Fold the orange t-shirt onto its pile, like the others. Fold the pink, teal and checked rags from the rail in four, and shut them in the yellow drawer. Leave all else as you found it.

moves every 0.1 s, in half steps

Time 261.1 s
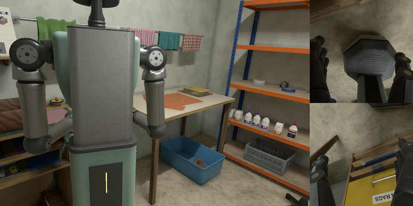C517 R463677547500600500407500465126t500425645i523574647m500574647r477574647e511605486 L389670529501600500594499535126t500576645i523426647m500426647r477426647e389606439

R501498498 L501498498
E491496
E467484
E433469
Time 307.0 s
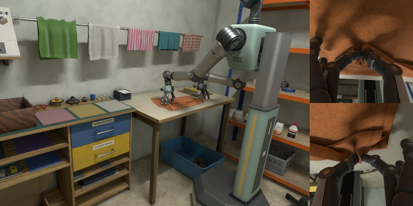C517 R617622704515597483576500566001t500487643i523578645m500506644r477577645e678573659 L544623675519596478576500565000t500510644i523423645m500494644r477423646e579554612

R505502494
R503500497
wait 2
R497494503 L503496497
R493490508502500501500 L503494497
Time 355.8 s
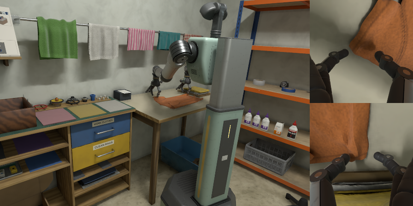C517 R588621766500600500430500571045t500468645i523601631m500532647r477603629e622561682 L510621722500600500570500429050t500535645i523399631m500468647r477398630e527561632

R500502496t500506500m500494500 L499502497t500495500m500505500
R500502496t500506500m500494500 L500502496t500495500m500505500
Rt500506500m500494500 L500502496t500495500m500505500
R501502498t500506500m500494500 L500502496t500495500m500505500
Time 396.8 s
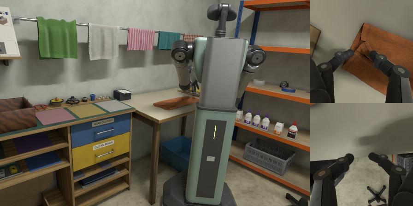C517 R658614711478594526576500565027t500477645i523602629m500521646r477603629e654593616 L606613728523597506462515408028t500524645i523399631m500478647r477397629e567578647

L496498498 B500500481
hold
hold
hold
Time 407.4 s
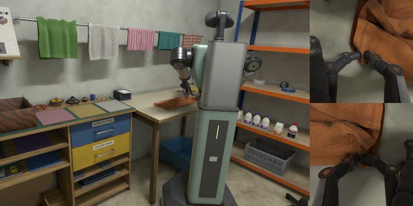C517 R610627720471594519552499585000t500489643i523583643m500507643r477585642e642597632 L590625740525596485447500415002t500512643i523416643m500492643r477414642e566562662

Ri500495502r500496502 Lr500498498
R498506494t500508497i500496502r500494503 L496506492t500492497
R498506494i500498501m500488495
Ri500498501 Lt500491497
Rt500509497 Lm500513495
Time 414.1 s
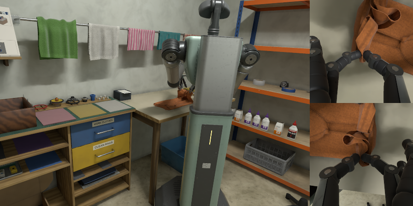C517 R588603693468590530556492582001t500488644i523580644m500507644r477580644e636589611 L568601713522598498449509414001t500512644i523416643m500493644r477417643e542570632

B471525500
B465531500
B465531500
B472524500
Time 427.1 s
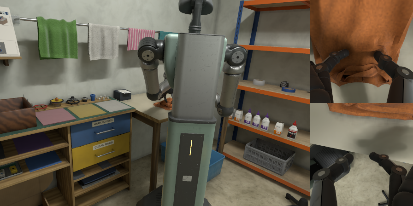C517 R575610636471594518553500585030t500476645i523603629m500523647r477602629e619597558 L541621668514598513569500428047t500533645i523397629m500469647r477402633e505584585

L484498484
L482498482502500500500
L482498482e476506496
L482498482
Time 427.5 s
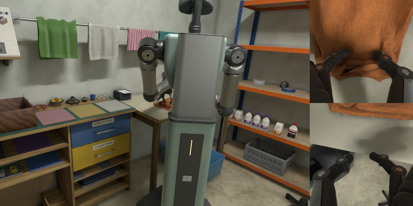C517 R575610636471594518553500585030t500476645i523603629m500523647r477602629e619597558 L537621664514598514569500428047t500533645i523397629m500469647r477402633e500586583

L482498484
L482500482
L482498482
L482498482
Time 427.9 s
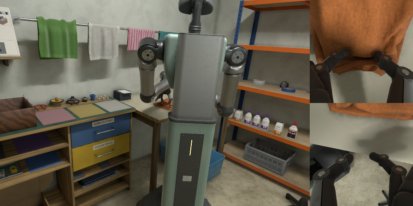C517 R575610636471594518553500585030t500476645i523603629m500523647r477602629e619597558 L533621660514598514570500428047t500533645i523397629m500469647r477402633e495588581

L484500482
L482500482e490510480
L482498480e490512478
L482498478
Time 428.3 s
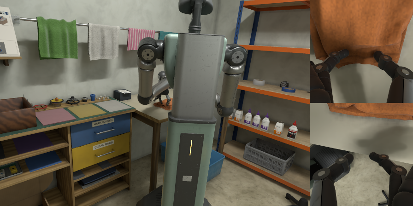C517 R575610636471594518553500585030t500476645i523603629m500523647r477602629e619597558 L530621657514598514569500428047t500533645i523397629m500469647r477402633e491590577

L480500480
L482502480
L484500482
L484498488
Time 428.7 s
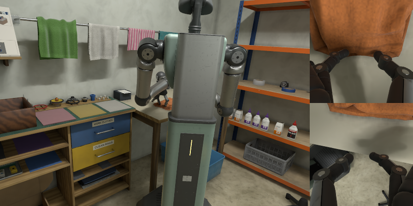C517 R575610636471594518553500585030t500476645i523603629m500523647r477602629e619597558 L526621653514598514570500428047t500533645i523397629m500469647r477402633e487591573

L486496492502500498500t500499500m500501500
L488492492504500496500
L488486494504500496500t500498500m500502500
L490480496504500494500t500497499i500501501m500505499
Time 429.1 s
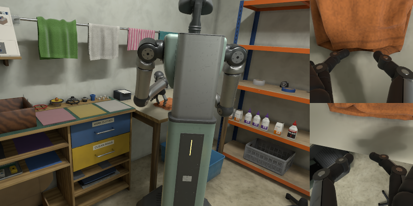C517 R575610636471594518553500585030t500476645i523603629m500523647r477602629e619597558 L523620652516597516570500428046t500533645i523397629m500469647r477402633e485592571

L492476496504500494500t500493499i500504504m500510498r500498498
L494474496504500496500t500499500i500499500m500501500r500495496e500502492
L492474498504500496500t500496499i500501501m500505499r500496497e500502496
L496478500504500496500t500501501i500499499m500496501
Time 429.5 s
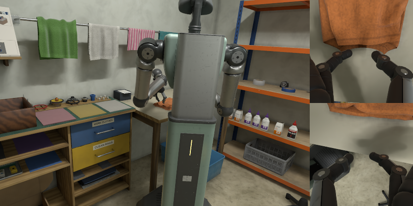C517 R574610636471594518553500585030t500476645i523603629m500523647r477602629e619597558 L522615651520596519569500428037t500529644i523399630m500475646r477400632e484593569

L498484500i500499499r500497497
L500490500i500498498
hold
L500498498
Li500497497
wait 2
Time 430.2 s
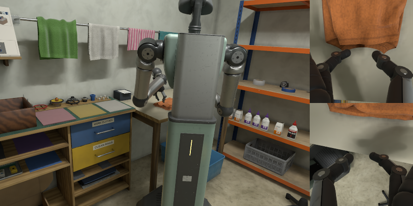C517 R574610636471594518553500585030t500476645i523603629m500523647r477602629e619597558 L521613652521596520570500428040t500530645i523399631m500472647r477398629e484593570

B502496502
B510486509
B519474517
L508500504500500500500 B525466522
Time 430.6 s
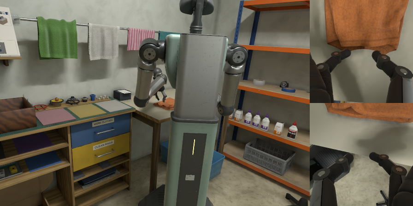C517 R575610638471594518551500586030t500476645i523603629m500523647r477602629e623597564 L522612653521596521571500429040t500530645i523399631m500472647r477397629e488593572

B525466522
B520474518
B510487510
B507492507
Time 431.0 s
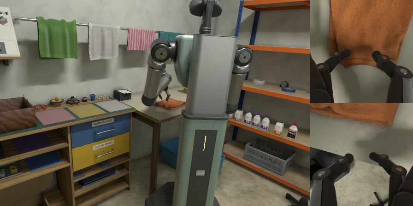C517 R583611652469594515546501589030t500476645i523603629m500523647r477602629e633597577 L529613663519596522575500434040t500530645i523399631m500472647r477397629e497593577

B513486513
B523475523
B529468528
B530467527
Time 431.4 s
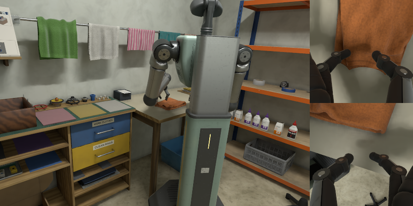C517 R583610660469594514541500591030t500476645i523603629m500523647r477602629e638597589 L528613668519595523579500438040t500530645i523399631m500472647r477397629e503593582

B523475520
B510489509
hold
hold
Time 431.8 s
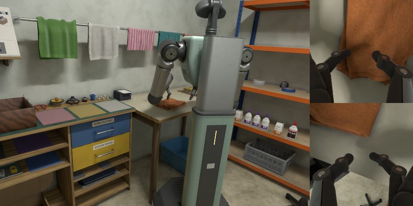C517 R585610668468594512537501593030t500476645i523603629m500523647r477602629e642597599 L530613674517596524581500441040t500530645i523399631m500472647r477397629e507593586

hold
hold
hold
hold
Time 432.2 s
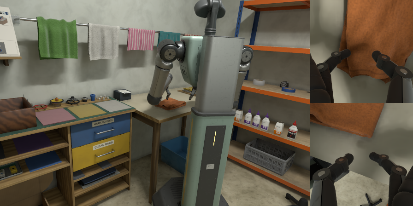C517 R584610667468594512537501593030t500476645i523603629m500523647r477602629e642597598 L529613674517596524581500441040t500530645i523399631m500472647r477397629e507593586

hold
hold
hold
R500500500 L503498505500506500500
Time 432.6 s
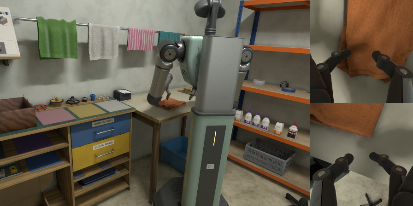C517 R584610667468594513537500593030t500476645i523603629m500523647r477602629e642597598 L529613673517596524581500441040t500530645i523399631m500472647r477397629e507593586

R498500502 L506498511500514502500t500499500m500501500e522500512
R497498504500502500500 L507498518500518502500
R495498503 L506498520498522502500i500498498
R495500503500502500500 L506498520498524502500i500497497
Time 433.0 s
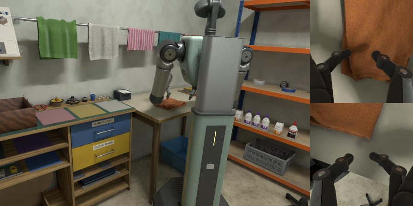C517 R584610668468594513538500592030t500476645i523603629m500523647r477602629e641597599 L531613677519596520573500431039t500529645i523399631m500473647r477397629e511592590

R495500503500502500500 L508496522500524502500t500499500i500498498
R495500503500502500500 L508496520500524502500i500497497m500501500
R495500503500502500500 L508498520500524502500t500499500i500498498
R495500503500504500500 L506498520499524504500i500496497m500501500
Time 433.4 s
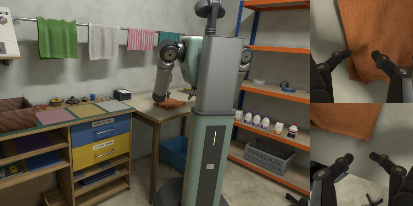C517 R583611669469594513540501592030t500476645i523603629m500523647r477602629e640597600 L532612682521596516559500419038t500529645i523400632m500473647r477397629e516590595

R495500503 L508498520499524504500t500499500i500497497m500501500
R495500503502502500500 L508498520500524502500
R493500505 L509498518498524502500t500498500i500499499m500501500
R493500505500502500500 L509498518498524502500
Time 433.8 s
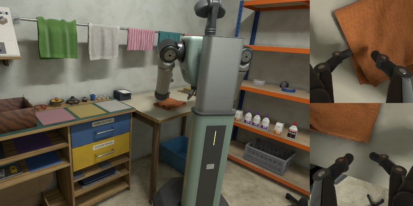C517 R581611671469594514542500591030t500476645i523603629m500523647r477602629e639597600 L534612686522597510543500409036t500528645i523397629m500474647r477397629e519587600

R495500505 L509498518500524502500m500501500
R495500505500502500500 L507498518500524502500
R493500505 L509496516500524502500m500501500
R493500505500504500500 L509498516500524502500
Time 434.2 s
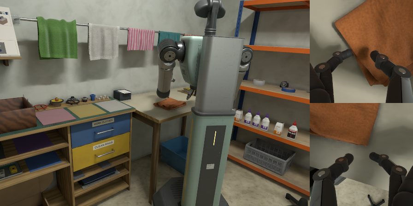C517 R580611672469594514543500590030t500476645i523603629m500523647r477602629e638596602 L536612690522597506527500404034t500527645i523397629m500475647r477397629e523584605

R493502505 L509498516500524502500
R493502507500504500500 L509498516500524500500
R490500508500504500500 L511498518500524500500t500499500m500501500
R490500508498504498500 L511500518500524500500
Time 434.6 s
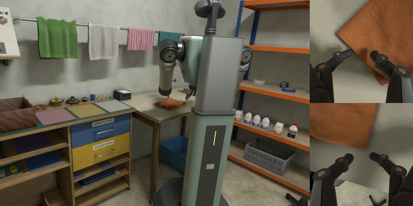C517 R578612674469594515545501589030t500476645i523603629m500523647r477602629e636596603 L538612694522598501507499400033t500526645i523397629m500475646r477397629e526581610

R490500510 L513498519500524500500
R490500510500504500500 L511500516500524500500
R488500510500504500500 L513498519500524498500
R488500508498504500500 L511500516500524500500
